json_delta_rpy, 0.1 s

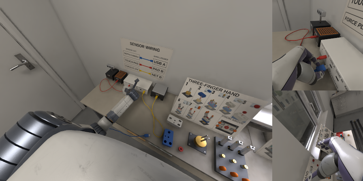R 430 -340 552, 86 -6 -50, -12 -99 -9, 96, tips 15 -12 123, 21 106 124, 4 106 125, -13 107 122, -28 104 102. L 590 309 48, 64 -3 -77, -5 -100 0, 6, tips 17 -32 124, 16 -60 125, 7 -46 62, -11 -43 56, -23 -42 51. Base. Head 25 50. Camera 119 33 686, 58 27 -77, 43 -90 0

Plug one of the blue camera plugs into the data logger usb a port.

{"left": {"position": {"x": 2.4, "y": 0.0, "z": 0.4}, "rotation": {"roll": 0.2, "pitch": 0.1, "yaw": -0.2}, "grip": 0.00}}
